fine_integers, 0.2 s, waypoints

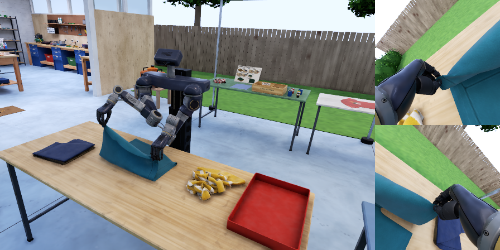R 486 -201 1037, 16 0 -99, 99 -1 16, 0, tips 17 48 121, 21 60 127, 3 54 125, -12 48 122, -27 50 109. L 501 221 931, 16 1 -99, -99 1 -16, 0, tips 19 -49 121, 22 -62 127, 3 -50 123, -12 -49 122, -28 -51 109. Base. Camera 1467 965 1627, -81 -46 -37, -51 86 4
48633,-20114,103728,21425,21318,1791,0,1670,4790,12115,2134,5966,12706,284,5426,12506,-1222,4790,12198,-2732,5003,10907,50093,22132,93123,-21275,21398,-1623,0,1854,-4916,12054,2210,-6198,12728,324,-5042,12264,-1214,-4928,12173,-2801,-5101,10903,0,0,0

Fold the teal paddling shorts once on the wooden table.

48634,-20154,103741,21425,21311,1792,0,2164,8041,9993,1921,2926,11267,437,4326,11876,-1222,4779,12196,-2724,4999,10908,50089,22107,93110,-21281,21405,-1661,0,2138,-8010,9954,1897,-2904,11218,437,-4508,11911,-1215,-4968,12174,-2792,-5097,10904,-6,1,0
